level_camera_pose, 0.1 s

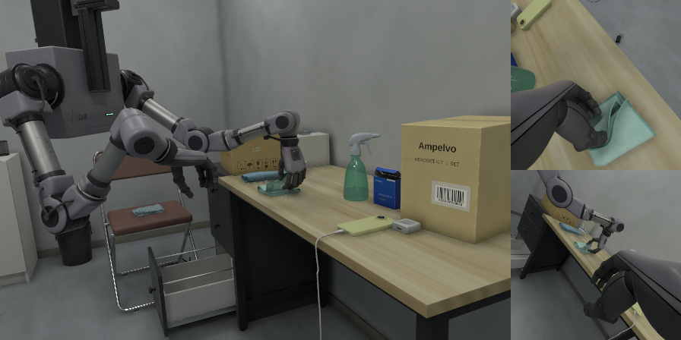R -166 231 976, 20 95 24, 60 -31 73, 36, tips 15 22 124, 23 72 125, 5 72 125, -13 73 122, -34 73 109. L 83 318 1358, -24 82 52, -34 -57 74, 30, tips 15 -24 124, 22 -69 125, 5 -69 125, -13 -70 121, -33 -70 109. Base. Camera 1108, -1 19 98, 100 6 0
R459558494520595524560469573036t500500500i500500500m500500500r500500500l500500500 L521579590476582552466443574030t500500500i500500500m500500500r500500500l500500500 B500500500

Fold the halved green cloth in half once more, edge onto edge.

R458558494i500499499m500501500l500501500 L522580586481589540462455581030m500499500
